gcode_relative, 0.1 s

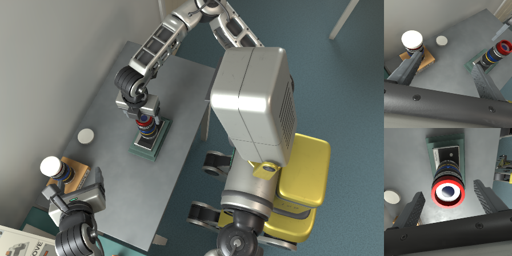R 406 -59 891, 0 0 -100, -100 -5 0, 84. L 469 188 988, 49 -62 -61, -79 -62 0, 85. Base. Camera 140 264 1737, 12 -36 -92, -96 -29 -1

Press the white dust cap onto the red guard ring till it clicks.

G4 P0
